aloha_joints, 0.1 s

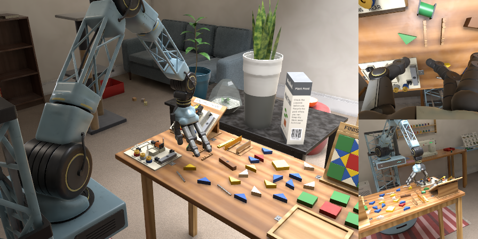R joints -25 39 -11 104 10 39 107, 692 180 65, -1 -2 -100, -16 -99 2, 40, tips 0 -33 176, 30 124 158, 0 30 179, -30 123 159. Torso joints 435. Base. Camera -212 -713 754, 64 65 -41, 71 -71 -2
[-0.428, 0.679, -0.192, 1.813, 0.172, 0.677, 1.870, 0.27, 0.000, -0.033, 0.176, 0.030, 0.124, 0.158, 0.000, 0.030, 0.179, -0.030, 0.123, 0.159, 0.435, 0.000, 0.000, 0.000]

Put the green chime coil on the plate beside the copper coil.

[-0.366, 0.742, -0.192, 1.675, 0.204, 0.740, 1.906, 0.27, 0.000, -0.033, 0.176, 0.030, 0.124, 0.158, 0.000, 0.030, 0.178, -0.030, 0.125, 0.157, 0.436, 0.000, 0.000, 0.000]
